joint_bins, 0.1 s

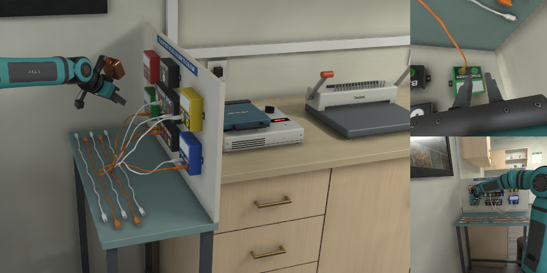R joints -9 -10 112 -13 29 16, 714 75 171, 77 1 -64, -2 100 -1, 27. Base. Camera -421 -1255 797, 71 58 -40, 65 -76 3

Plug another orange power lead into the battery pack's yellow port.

130 126 131 153 129 94 62 128 128 128
